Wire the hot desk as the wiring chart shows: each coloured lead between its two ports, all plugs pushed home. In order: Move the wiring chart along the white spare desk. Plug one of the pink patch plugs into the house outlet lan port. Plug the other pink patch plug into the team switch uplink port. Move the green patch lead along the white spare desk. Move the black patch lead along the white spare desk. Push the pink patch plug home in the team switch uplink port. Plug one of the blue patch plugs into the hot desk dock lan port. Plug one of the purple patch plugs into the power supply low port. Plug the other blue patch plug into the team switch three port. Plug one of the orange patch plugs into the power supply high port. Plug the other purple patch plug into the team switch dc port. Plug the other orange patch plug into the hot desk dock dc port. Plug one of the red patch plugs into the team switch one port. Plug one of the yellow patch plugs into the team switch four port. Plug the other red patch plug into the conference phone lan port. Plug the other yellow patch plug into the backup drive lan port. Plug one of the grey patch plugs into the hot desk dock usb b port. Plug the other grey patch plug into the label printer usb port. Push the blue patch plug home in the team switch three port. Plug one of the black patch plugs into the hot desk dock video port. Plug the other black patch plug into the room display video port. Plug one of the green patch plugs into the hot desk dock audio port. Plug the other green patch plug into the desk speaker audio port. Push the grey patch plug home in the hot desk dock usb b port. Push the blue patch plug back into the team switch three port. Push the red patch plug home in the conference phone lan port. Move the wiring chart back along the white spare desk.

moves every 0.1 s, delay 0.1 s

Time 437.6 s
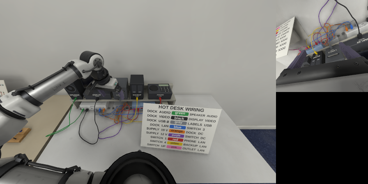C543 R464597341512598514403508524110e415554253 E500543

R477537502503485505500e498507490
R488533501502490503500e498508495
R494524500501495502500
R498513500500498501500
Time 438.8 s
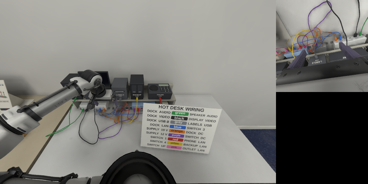C543 R453614341500598519400500499110e414557248 E500543

hold
hold
hold
hold
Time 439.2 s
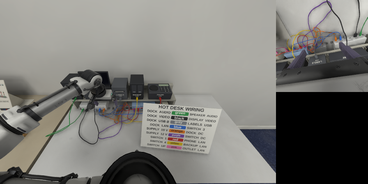C543 R453614341500598519400500499110e414557248 E500543

done
